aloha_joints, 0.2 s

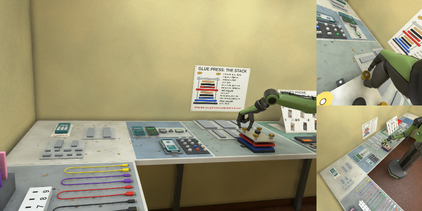R joints -10 22 109 -66 35, 432 -305 89, 1 -2 -100, 91 -42 2, 18, tips 13 22 125, 15 68 125, 6 43 75, -10 40 66. Torso joints 825. Base. Camera 535 1051 478, 28 -93 -23, -95 -30 7
[-0.175, 0.377, 1.903, -1.149, 0.611, 0.19, 0.013, 0.022, 0.125, 0.015, 0.068, 0.125, 0.006, 0.043, 0.075, -0.010, 0.040, 0.066, 0.825, 0.000, 0.000, 0.000]

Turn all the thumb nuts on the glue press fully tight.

[-0.179, 0.367, 1.915, -1.157, 0.607, 0.18, 0.016, 0.024, 0.125, 0.014, 0.069, 0.126, 0.006, 0.043, 0.075, -0.010, 0.040, 0.066, 0.825, 0.000, 0.000, 0.000]
